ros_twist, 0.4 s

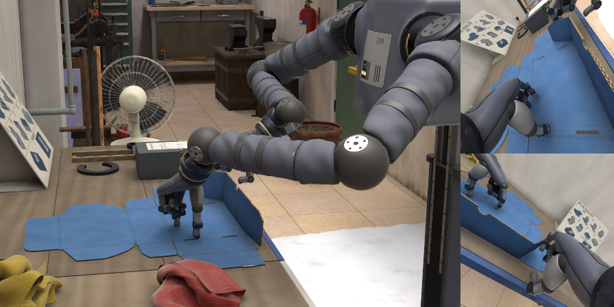R 412 -155 864, 30 -1 -95, 95 -3 30, 31, tips 16 15 108, 16 78 108, 6 44 74, -10 40 66, -22 39 60. L 551 55 837, 1 0 -100, -35 94 -1, 43, tips 16 -6 124, 15 -84 125, 6 -43 73, -9 -41 64, -21 -40 58. Base. Camera 817 1547 1372, -23 -94 -24, -97 24 0

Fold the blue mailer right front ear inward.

right_twist: {linear: {x: 0.023, y: 0.084, z: 0.013}, angular: {x: 0.01, y: -0.01, z: -0.08}}
right_gripper: {position: 0.031}
right_thumb: {thumb_x: 0.000, thumb_y: 0.000, thumb_z: 0.000}
right_index: {index_x: 0.000, index_y: 0.000, index_z: 0.000}
right_middle: {middle_x: 0.000, middle_y: 0.000, middle_z: 0.000}
right_ring: {ring_x: 0.000, ring_y: 0.000, ring_z: 0.000}
right_little: {little_x: 0.000, little_y: 0.000, little_z: 0.000}
left_twist: {linear: {x: 0.000, y: 0.000, z: 0.000}, angular: {x: 0.00, y: 0.00, z: 0.00}}
left_gripper: {position: 0.049}
left_thumb: {thumb_x: 0.000, thumb_y: 0.000, thumb_z: 0.000}
left_index: {index_x: 0.000, index_y: 0.000, index_z: 0.000}
left_middle: {middle_x: 0.000, middle_y: 0.000, middle_z: 0.000}
left_ring: {ring_x: 0.000, ring_y: 0.000, ring_z: 0.000}
left_little: {little_x: 0.000, little_y: 0.000, little_z: 0.000}
cmd_vel: {linear: {x: 0.000, y: 0.000}, angular: {z: 0.000}}
